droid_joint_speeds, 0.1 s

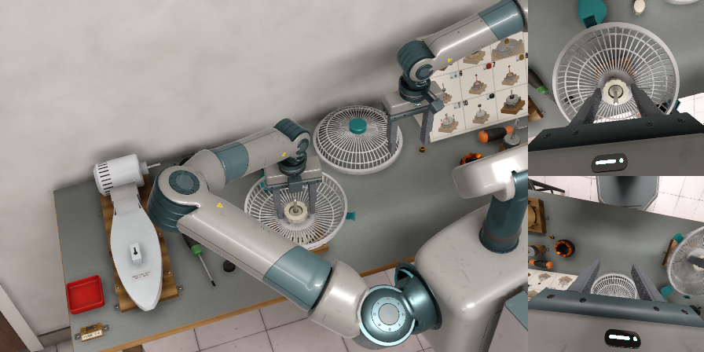R joints 127 33 -113 121 -63 74 -90, 477 -133 227, 0 0 -100, 20 98 0, 75. L joints 116 36 -118 119 -76 70 54, 519 164 124, 0 0 -100, -36 -93 0, 70. Torso joints 630. Base. Camera -420 647 1502, 60 -26 -76, -48 -87 -8

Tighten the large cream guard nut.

[0.01, 0.01, 0.01, -0.01, 0.02, 0.01, -0.01, 0.42, 0.20, -0.07, -0.23, 0.00, 0.12, -0.18, 1.79, 0.46, -0.010, 0.000, 0.000, 0.00]
